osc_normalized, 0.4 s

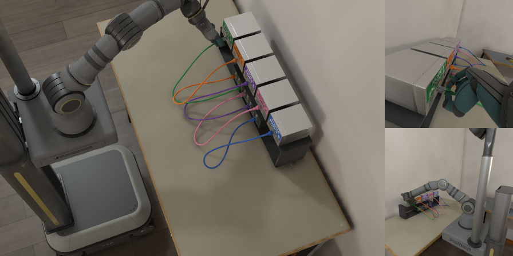R 621 98 947, 57 -9 -82, -11 -99 3, 1, tips 10 30 90, 16 49 93, 5 37 53. Base. Camera 129 -837 2351, 18 41 -89, 94 -35 2

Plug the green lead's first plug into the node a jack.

[0.006, 0.007, 0.007, 0.003, 0.018, -0.075, 1.00, 0.000, 0.000, 0.000, 0.000, 0.000, 0.000, 0.000, 0.000, 0.000, 0.000, 0.000, 0.000]
